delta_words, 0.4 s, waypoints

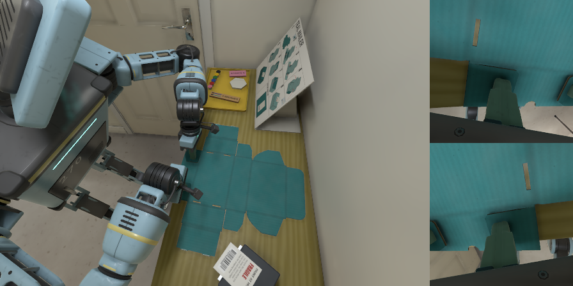R -147 647 247, 5 97 25, -21 26 -94, 0. L -120 647 373, -6 96 -26, -21 -27 -94, 0. Base. Camera 668, -5 83 55, 100 5 0

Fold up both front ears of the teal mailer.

R right 2 down 3 away 10 tipaway 0 L right 2 down 3 away 10 tipaway 0 B500500500
